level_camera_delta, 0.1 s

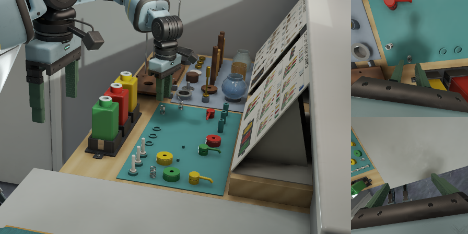R -187 409 894, 0 100 0, -30 0 -95, 110. L 6 654 1533, 0 100 0, -52 0 -85, 30. Base. Camera 717, 3 43 90, 100 -6 0

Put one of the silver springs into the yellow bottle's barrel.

R500500500 L500515500500500500500 B500500500
